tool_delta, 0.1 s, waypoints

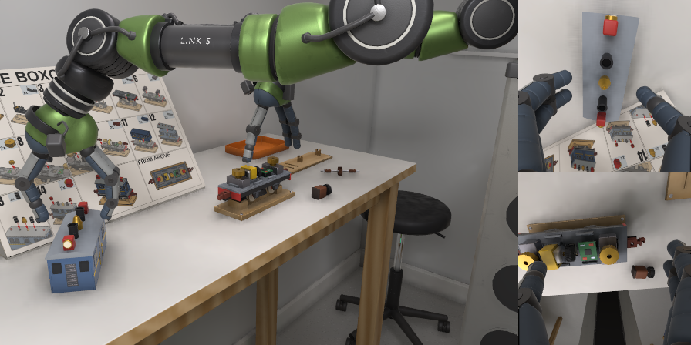R 29 244 901, 0 100 0, 63 0 78, 126, tips 0 -75 145, 12 74 147, -12 74 147. L -259 260 608, 3 100 1, -98 3 -19, 71, tips 0 44 146, 12 -43 147, -12 -44 147. Base. Camera 351, 1 31 95, 100 -2 0

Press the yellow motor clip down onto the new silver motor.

R500505512500499501500t500500500i500500500m500500500 L501500544500500500493t500499500m500502500 B500500500
